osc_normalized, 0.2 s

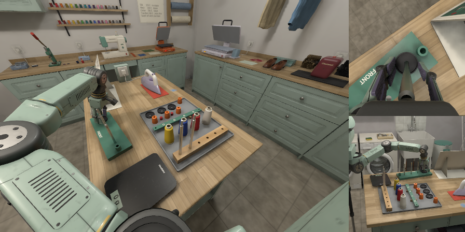R 861 138 928, 12 25 -96, 91 -42 0, 55. Base. Head -24 40. Camera 233 -34 1357, 70 -31 -64, -40 -91 0

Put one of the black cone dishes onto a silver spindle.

[-0.002, 0.000, -0.002, 0.000, 0.000, 0.000, -0.18, 0.000, 0.000, 0.000, 0.000, 0.000]
